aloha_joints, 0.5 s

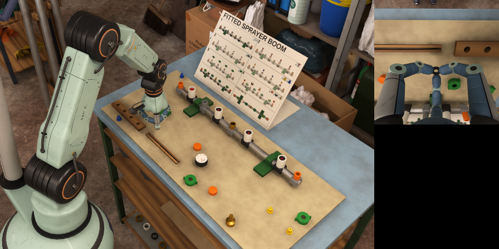R joints -19 21 115 -4 37 -38, 399 142 55, 0 0 -100, 50 87 0, 13, tips 0 -15 132, 12 7 132, -12 7 132. Torso joints 280. Base. Camera -193 -727 1104, 46 54 -71, 76 -65 0
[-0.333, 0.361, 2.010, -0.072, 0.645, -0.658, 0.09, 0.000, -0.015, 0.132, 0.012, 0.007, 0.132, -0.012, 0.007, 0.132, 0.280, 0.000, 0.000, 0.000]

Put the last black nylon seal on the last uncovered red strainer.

[-0.302, 0.532, 1.522, -0.049, 0.960, -0.719, 0.00, 0.000, -0.013, 0.130, 0.009, 0.005, 0.130, -0.009, 0.005, 0.129, 0.280, 0.000, 0.000, 0.000]
